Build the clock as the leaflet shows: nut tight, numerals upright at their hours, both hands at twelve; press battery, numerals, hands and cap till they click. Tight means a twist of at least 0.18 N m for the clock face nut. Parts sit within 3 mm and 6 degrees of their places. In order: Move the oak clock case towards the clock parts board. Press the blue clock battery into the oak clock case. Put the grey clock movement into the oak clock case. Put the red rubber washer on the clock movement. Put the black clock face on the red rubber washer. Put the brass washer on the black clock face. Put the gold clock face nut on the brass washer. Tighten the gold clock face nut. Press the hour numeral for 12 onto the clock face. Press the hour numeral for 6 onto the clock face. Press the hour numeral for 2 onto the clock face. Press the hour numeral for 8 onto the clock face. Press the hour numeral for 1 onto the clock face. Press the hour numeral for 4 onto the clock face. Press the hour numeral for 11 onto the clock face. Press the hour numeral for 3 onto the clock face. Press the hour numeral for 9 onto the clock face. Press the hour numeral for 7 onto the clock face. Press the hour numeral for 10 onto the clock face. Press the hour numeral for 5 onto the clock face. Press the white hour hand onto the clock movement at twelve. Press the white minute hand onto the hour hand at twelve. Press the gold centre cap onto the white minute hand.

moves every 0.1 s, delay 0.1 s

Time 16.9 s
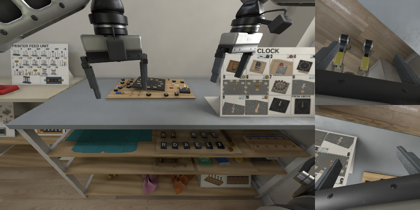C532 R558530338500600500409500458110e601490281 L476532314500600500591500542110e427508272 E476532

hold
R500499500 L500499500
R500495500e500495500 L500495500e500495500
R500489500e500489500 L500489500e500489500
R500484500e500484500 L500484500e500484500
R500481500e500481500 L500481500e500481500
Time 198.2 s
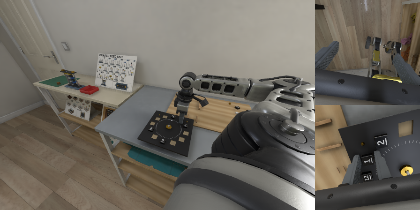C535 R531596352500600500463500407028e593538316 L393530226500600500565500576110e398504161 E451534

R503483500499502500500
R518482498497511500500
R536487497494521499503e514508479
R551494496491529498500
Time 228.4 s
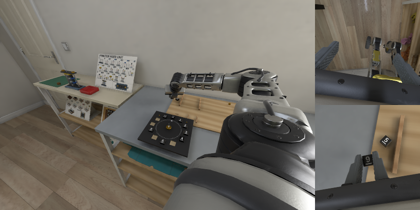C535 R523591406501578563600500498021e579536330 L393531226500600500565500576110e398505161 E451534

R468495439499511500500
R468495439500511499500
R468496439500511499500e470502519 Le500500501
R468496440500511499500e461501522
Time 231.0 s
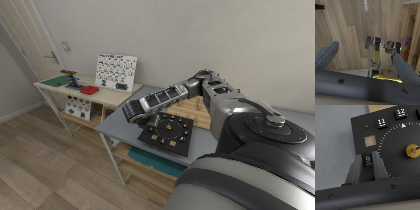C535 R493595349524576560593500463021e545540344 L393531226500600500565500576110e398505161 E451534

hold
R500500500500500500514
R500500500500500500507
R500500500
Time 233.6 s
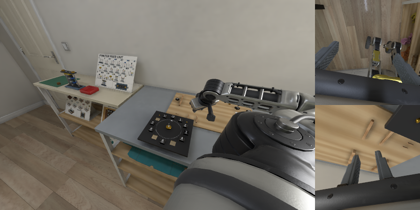C535 R554588365509583555405523481031e606539289 L393531226500600500565500576110e398505161 E451534

R540502510502539528500e501522477
R540502511501539528500e499521484
R540502511501539528500e497521489
R541502511501539528500e496521492
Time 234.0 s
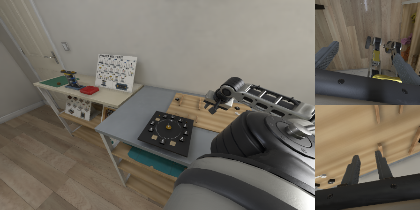C535 R575589371504585553415475546031e607549279 L393531226500600500565500576110e398505161 E451534

R541502511501539527500e495519497
R540502511500540527500e495516502
R540502511499540527500e495513507
R540502511498540527500e495511511
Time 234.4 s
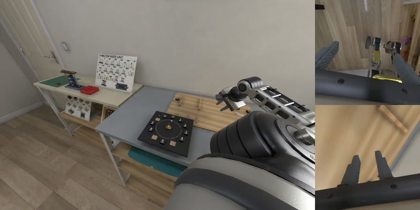C535 R593590376500585552473450582031e605558277 L393531226500600500565500576110e398505161 E451534

R540502510498540527500
R540502510498540527500
R540502511497540526500
R540503511496539525500
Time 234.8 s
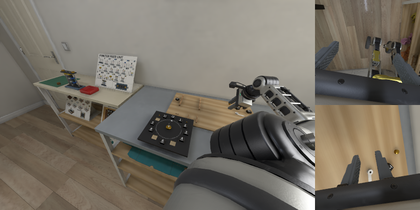C535 R608591380496586551537454581031e603561283 L393531226500600500565500576110e398505161 E451534

R538504512497537524500
R533506511497533521500
R527507511497528517500
R518509510497520512500
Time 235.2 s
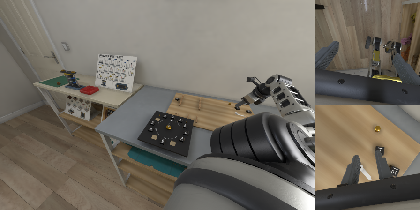C535 R626593385490586550591487540031e601559294 L393531226500600500565500576110e398505161 E451534

R511510509498512507500
R506506506499506502500
R502502502
hold
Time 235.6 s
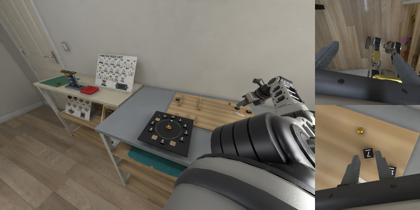C535 R632597389489587549598501520031e598556302 L393531226500600500565500576110e398505161 E451534

hold
R499506504500502500500
R499511507500504500500
R499512508
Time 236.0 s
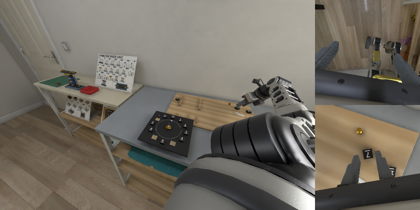C535 R632598390491587549598500519031e598556302 L393531226500600500565500576110e398505161 E451534

R499511506500502500500
hold
R500501501
hold
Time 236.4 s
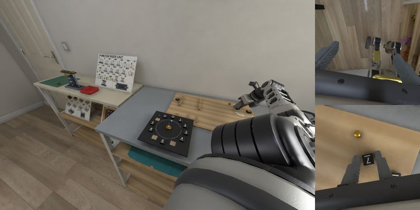C535 R632602392492587549599500515031e597557304 L393531226500600500565500576110e398505161 E451534

R500500500500500500469
hold
hold
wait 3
R498492499500499499500
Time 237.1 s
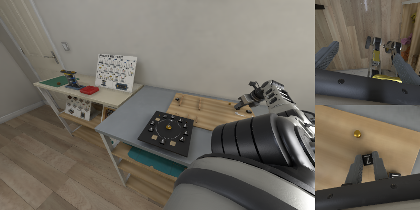C535 R632602392492587549599500515021e597557305 L393531226500600500565500576110e398505161 E451534

R494483498499497498500
R479480490497489495500
R462482482494481492500
R449487475492474490500
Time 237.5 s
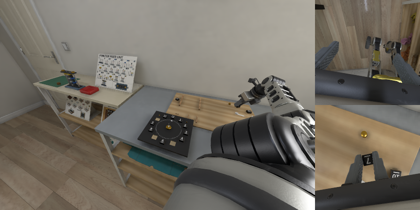C535 R627596390492588547597496523021e599557301 L393531226500600500565500576110e398505161 E451534

R441491471490469490500e506503481
R438494470489467491500e504501487
R438495470490467492500e504497492
R438495469490466494500e503494497
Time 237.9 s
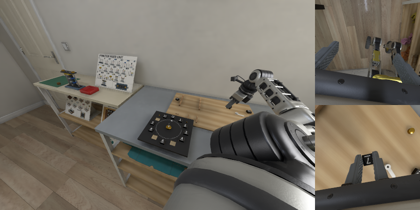C535 R603592378490595531577488562021e602558292 L393531226500600500565500576110e398505161 E451534

R438494469490466495500e501493503
R438494470490465497500e501489507
R437494470490465499500e501482512
R437493470491465500500e500476517
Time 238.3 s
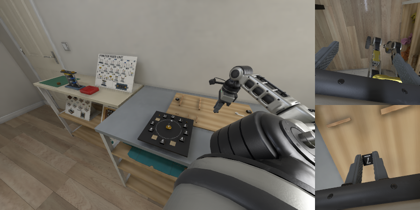C535 R576589365488599512535493593021e603555292 L393531226500600500565500576110e398505161 E451534

R437493470491465502500e498478520
R437494469491465504500e493486525
R437493470491466506500e487492531
R437492470492466507500e483492535
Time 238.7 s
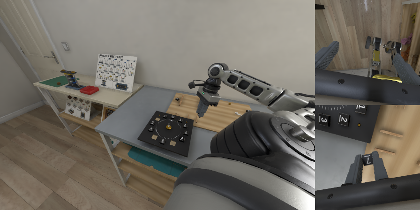C535 R549586352486599492484506598021e601546301 L393531226500600500565500576110e398505161 E451534

R438492470492466509500e480489536
R438492470492466511500e475486538
R438492471492467512500e470484539
R441495472493470512500
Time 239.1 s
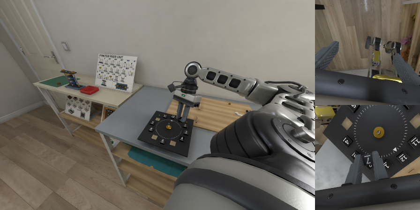C535 R522583338484595472436511576021e592541317 L393531226500600500565500576110e398505161 E451534

R447499475494474513500
R458507480495479511500
R470514486496485509500
R482517493498492506500
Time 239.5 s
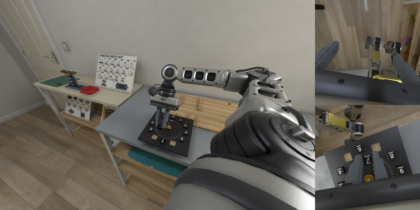C535 R500583327483589457410504544021e579535330 L393531226500600500565500576110e398505161 E451534

R492517497499497503500
R497511499
hold
R500500501
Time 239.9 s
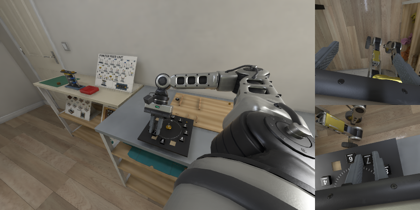C535 R495590325482587453407500537021e575534333 L393531226500600500565500576110e398505161 E451534

hold
hold
hold
R500506500
R500511500
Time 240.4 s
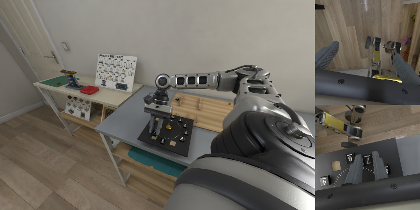C535 R495590325482587454407500537021e575534333 L393531226500600500565500576110e398505161 E451534

R500512500
R500510500
R500508500
R500506500
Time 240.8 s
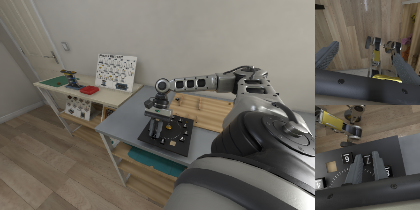C535 R495595325482587453407500537021e574535333 L393531226500600500565500576110e398505161 E451534

R500505500
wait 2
R500502500
R500500500
hold
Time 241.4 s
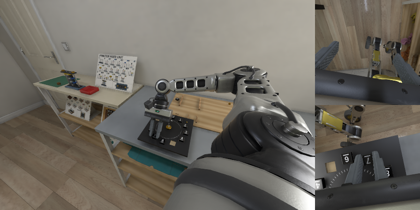C535 R495595325482587453407500537021e574535333 L393531226500600500565500576110e398505161 E451534

hold
hold
R500500500500500500514
R500500500500500500507
hold
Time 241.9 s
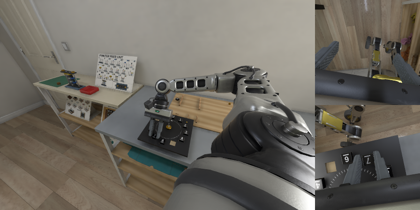C535 R495595325482587454407500537035e574535333 L393531226500600500565500576110e398505161 E451534

hold
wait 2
R500490500
R503479501501501499500
R516473506502508495500
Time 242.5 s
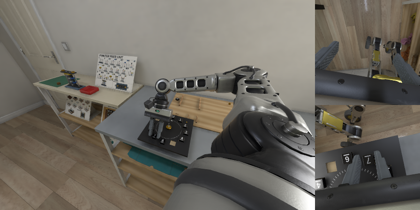C535 R495593325482587454407500537028e575534333 L393531226500600500565500576110e398505161 E451534

R532473511503516491503
R549483516504525487500
R561496520506531484500e536518463
R566503522507535484500e534523458
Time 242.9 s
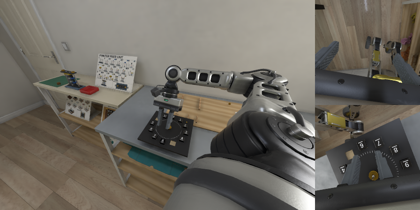C535 R509583330483591462419509558031e585537325 L393531226500600500565500576110e398505161 E451534

R567506523507536485500
R567507523507536487500e527508455
R567507522508537489500e524494455
R567506523509538490500e520490457
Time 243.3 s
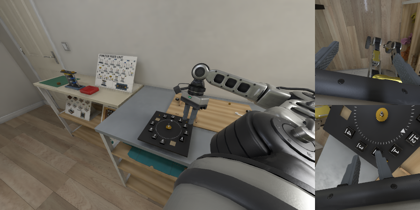C535 R534584338487597478456514589031e599544306 L393531226500600500565500576110e398505161 E451534

R568505524509538492500
R567505524510537494500
R567506523511537496500e507502469
R568505523511538498500e504508474
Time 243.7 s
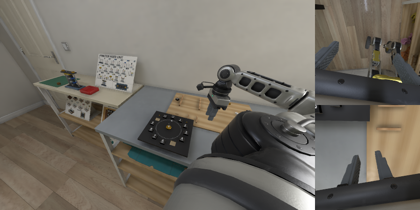C535 R566587350492600499520502598031e606542288 L393531226500600500565500576110e398505161 E451534

R568505524512538500500e502510479
R567505524512537501500e501509484
R567504523513537503500e498517492
R567504524514537505500e497518497
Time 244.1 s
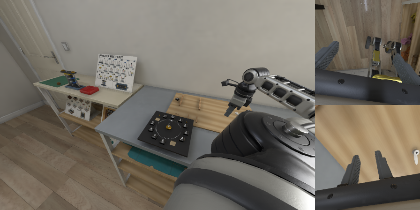C535 R596589360498598519570488570031e607545279 L393531226500600500565500576110e398505161 E451534

R567505523514536507500e497514503
R565505523513534508500
R562505523513532509500
R551507521512527508500
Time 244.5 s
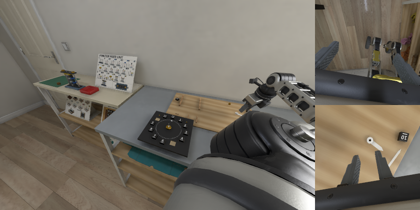C535 R625591370502593538597489521031e606552280 L393531226500600500565500576110e398505161 E451534

R539509517510520507500
R526510515506512504500
R515511512503507501500
R506507508502503500500
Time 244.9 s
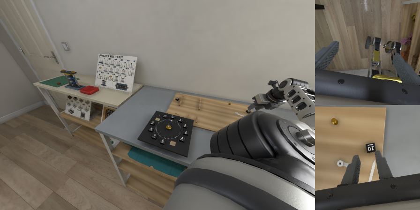C535 R642595377505587548599500490031e604554288 L393531226500600500565500576110e398505161 E451534

hold
hold
hold
R501507504
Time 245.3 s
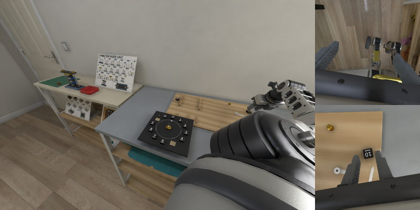C535 R644597379506587550599500487031e603555290 L393531226500600500565500576110e398505161 E451534

R502512507
R501513508
R500511507
R500506504
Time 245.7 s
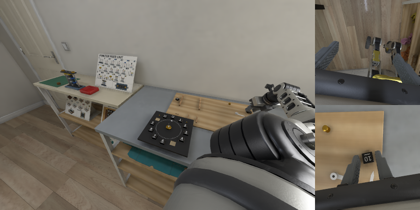C535 R644601381506587550599500487031e602556293 L393531226500600500565500576110e398505161 E451534

hold
hold
R500499500500500500469
hold
R500500500
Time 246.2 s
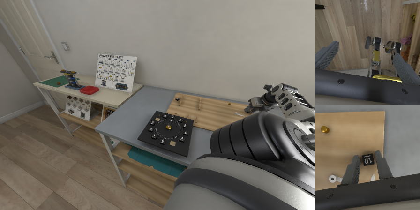C535 R644602382506587550599500487030e601556295 L393531226500600500565500576110e398505161 E451534

hold
hold
hold
R498491499499499499500
R493483499498496498500
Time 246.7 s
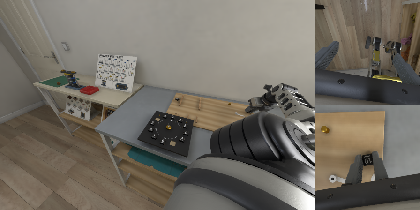C535 R644602382506587549599500487021e601556295 L393531226500600500565500576110e398505161 E451534

R475481496494487495500
R455484492490478491500
R441490489487470489500
R434495487485464490500
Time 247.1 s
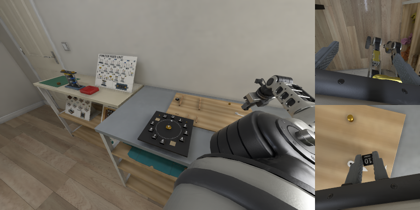C535 R630594380505591541599489512021e604553290 L393531226500600500565500576110e398505161 E451534

R431497487485462492500
R430497487485461493500
R430497487486461495500
R430497488487460497500e495493521
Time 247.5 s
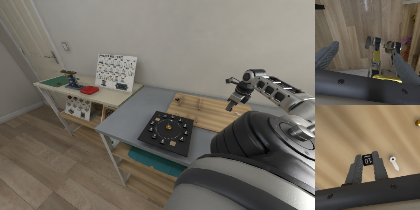C535 R600593374500598522574485566021e605548290 L393531226500600500565500576110e398505161 E451534

R430496487487460499500
R430495487487460501500
R430496487488460504500
R430496487489460506500
